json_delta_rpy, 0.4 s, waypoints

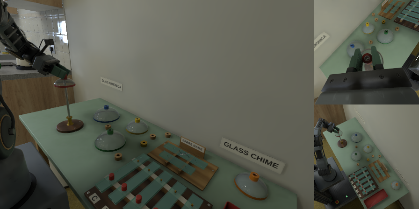R 366 328 275, 62 -61 -50, -70 -71 -1, 25. Camera 84 -444 439, 73 58 -36, 64 -76 8

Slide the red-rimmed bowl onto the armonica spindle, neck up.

{"arm": {"position": {"x": -0.1, "y": 0.1, "z": -125.4}, "rotation": {"roll": 0.1, "pitch": 0.1, "yaw": 0.0}, "grip": 0.00}}
